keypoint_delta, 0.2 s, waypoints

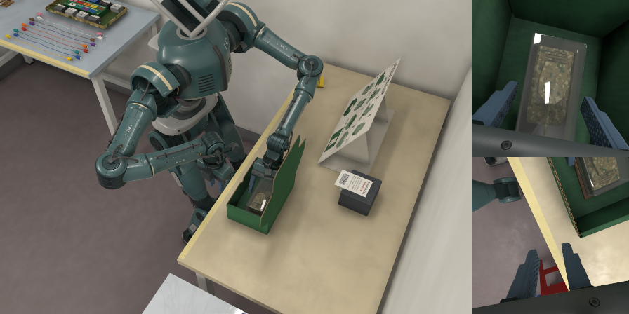R -108 1214 896, 0 100 0, 79 0 -61, 30. L 49 1319 929, -25 89 -38, -87 -4 49, 82. Base. Camera 1361, -3 77 64, 100 4 0

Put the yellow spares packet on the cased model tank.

R500500500 L500474500 B500500500
